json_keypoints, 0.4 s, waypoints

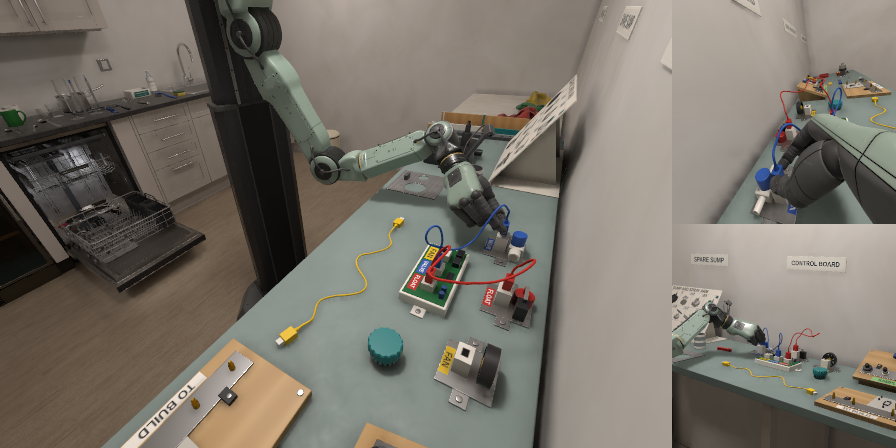R 724 255 66, 69 28 -66, 42 -90 7, 4, tips 22 40 148, 22 71 150, 8 54 76, -13 51 68. Base. Camera 1008 -336 459, -72 42 -56, 54 84 -6
{"arm": {"points": [641.0, 221.4, 145.4, 719.2, 265.5, 64.9, 729.4, 243.7, 66.5], "thumb": [22.0, 39.6, 147.8], "index": [21.6, 71.3, 149.7], "middle": [8.1, 54.3, 75.9], "ring": [-13.5, 51.2, 67.8]}, "base": [0.0, 0.0, 0.000]}

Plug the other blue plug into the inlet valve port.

{"arm": {"points": [642.4, 224.4, 126.9, 720.2, 266.1, 44.9, 728.8, 248.1, 46.3], "thumb": [24.7, 78.0, 129.9], "index": [29.3, 31.2, 128.7], "middle": [8.1, 54.4, 76.2], "ring": [-13.5, 52.2, 67.8]}}
